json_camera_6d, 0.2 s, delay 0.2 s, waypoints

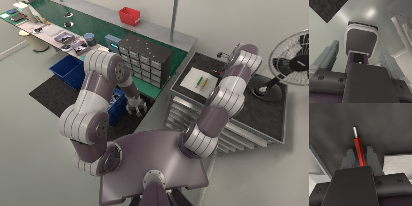R 494 -214 816, 12 30 95, -51 84 -21, 29. L -117 55 790, 0 48 88, 99 -13 7, 94. Base. Camera 930, 0 -47 -88
{"right": {"position": [0.494, -0.214, 0.816], "rotation": [0.853, 0.457, -0.253, -0.509, 0.836, -0.205], "gripper": 0.029}, "left": {"position": [-0.117, 0.055, 0.790], "rotation": [-0.150, -0.870, 0.470, 0.989, -0.132, 0.071], "gripper": 0.094}, "base": [0.000, 0.000, 0.000]}

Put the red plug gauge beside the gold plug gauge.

{"right": {"position": [0.495, -0.214, 0.817], "rotation": [0.852, 0.457, -0.254, -0.509, 0.836, -0.204], "gripper": 0.000}, "left": {"position": [-0.116, 0.056, 0.789], "rotation": [-0.150, -0.870, 0.469, 0.989, -0.132, 0.070], "gripper": 0.094}, "base": [0.000, 0.000, 0.000]}
